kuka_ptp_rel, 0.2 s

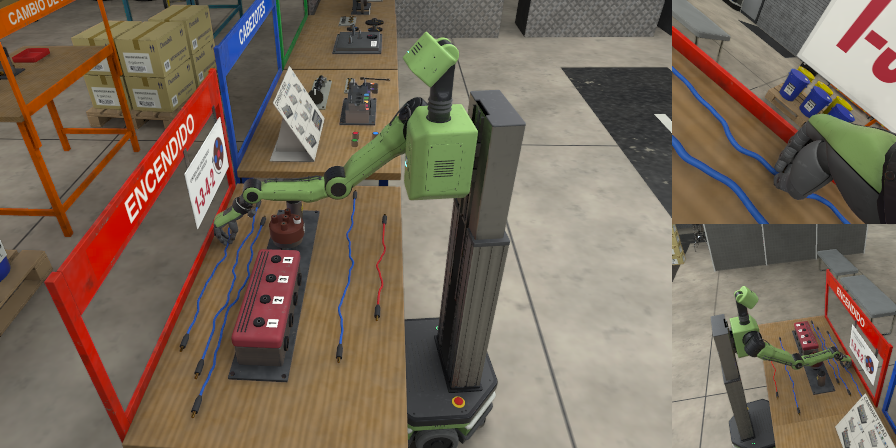R joints 46 -1 48 -55 0, 729 -136 16, 4 1 -100, 100 2 4, 1, tips 15 39 123, 21 55 125, 4 55 125, -13 51 122. Torso joints 692. Base. Camera 384 1345 1149, -2 -81 -59, -100 5 -3

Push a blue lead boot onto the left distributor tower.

PTP_REL {A1 2.46, A2 -2.64, A3 -3.91, A4 1.32, A5 0.87}
GRIP(0.0)
SET_thumb({thumb_x -0.2, thumb_y -2.2, thumb_z 1.1})
SET_index({index_x 0.3, index_y 1.3, index_z 1.0})
